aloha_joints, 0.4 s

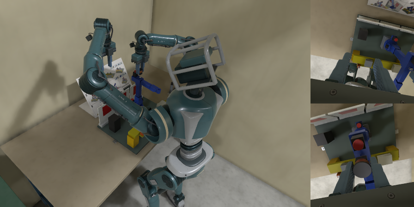R joints 121 9 -92 77 -61 100 56, 432 14 395, 1 -1 -100, 25 -97 1, 31. L joints 142 36 -112 78 -52 109 54, 441 230 487, 0 0 -100, 25 -97 0, 44. Torso joints 412. Base. Camera -382 635 1029, 55 -52 -65, -63 -77 9
[2.477, 0.632, -1.961, 1.365, -0.910, 1.903, 0.947, 0.40, 2.106, 0.154, -1.598, 1.351, -1.071, 1.738, 0.977, 0.28, 0.412, 0.000, 0.000, 0.000]

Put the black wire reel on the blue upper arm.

[2.477, 0.632, -1.961, 1.365, -0.910, 1.903, 0.947, 0.40, 2.099, 0.166, -1.601, 1.376, -1.080, 1.718, 0.986, 0.25, 0.412, 0.000, 0.000, 0.000]
